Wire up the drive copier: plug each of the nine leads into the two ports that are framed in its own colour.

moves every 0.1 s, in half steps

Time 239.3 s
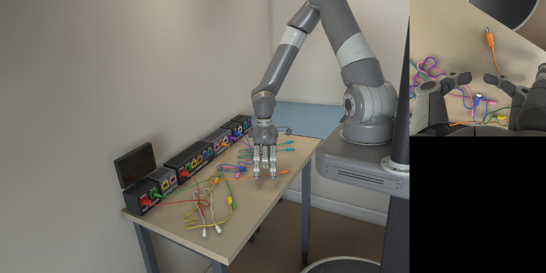C523 R543657522499600497473497404022t500476658i530625657m500522660r470624657e599506524

R509498502500536500500
R509498502500536500500e503494493
R509500502500538500500
R507500501500536500500
R507498501500536500500
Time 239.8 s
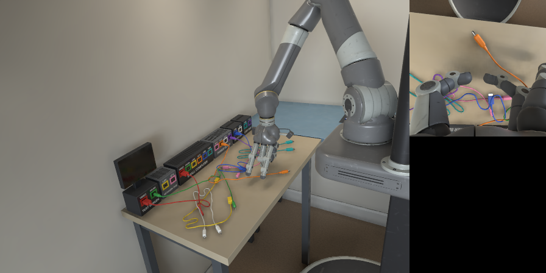C523 R545656522498600498441497419022t500476658i530625657m500522660r470624657e599504521

R506498502500536500500
R507498503500536500500
R509500502501536498500
R507500501501536498500
R507498501500536500500
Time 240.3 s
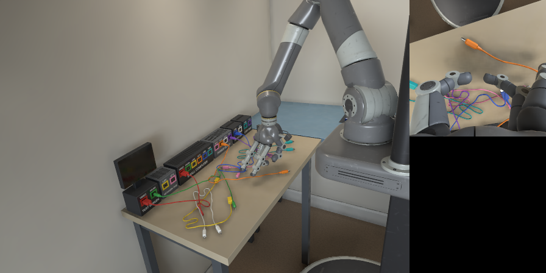C523 R547656523498600499416498446022t500476658i530625657m500522660r470624657e597501517

R509498502500536500500
R509500502500536500500
R506500502500536500500
R506498502500536500500
R509498502500536500500
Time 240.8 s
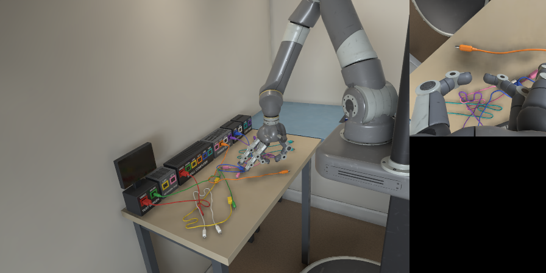C523 R549656523498600500402498479022t500476658i530625657m500522660r470624657e595499513

R509500502500536500500
R506498502501536498500
R507498501501536498500
R507500501500536500500
R509500502498536499500e501498498
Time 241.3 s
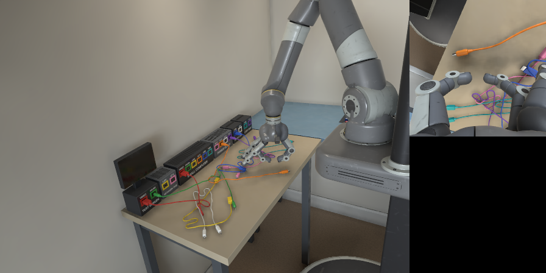C523 R551656524499600500401498514022t500476658i530625657m500522660r470624657e593498510

R509498502498538499500e503498497
R506498502500536500500
R507498501500536500500
R509498502500536500500
R509500502500536500500
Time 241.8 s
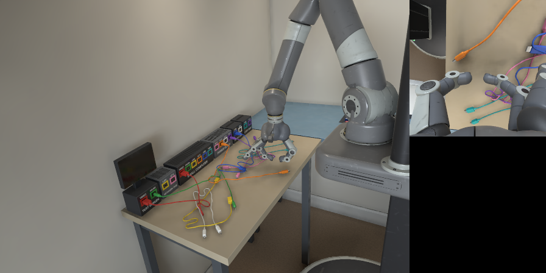C523 R553655524499600500413499549022t500476658i530625657m500522660r470624657e593497508

R506500502500536500500
R506498502500536500500
R509498502500536500500
R509500502500536500500
R509500502498536499500
